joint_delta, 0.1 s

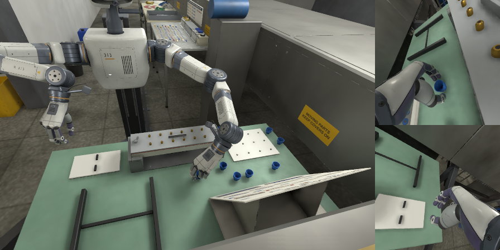R joints 114 52 -111 129 64 -85 101, 486 -208 165, -1 1 -100, 92 -38 -1, 26, tips 15 27 125, 24 67 125, 6 68 125, -10 40 66, -21 39 60. L joints 76 43 -82 55 117 -65 -68, 662 290 33, 0 -1 -100, -34 94 -1, 42, tips 15 -18 124, 24 -76 126, 7 -76 125, -10 -40 66, -21 -39 59. Torso joints 632. Base. Camera 1084 97 690, -73 21 -65, 24 97 5

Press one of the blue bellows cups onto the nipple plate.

R500500500500500500500501t500499499i500500500m499500500r500501500l500500500 L500500500500500500500480t500488500i500513500m500512500r500500500l500500500 B500500500
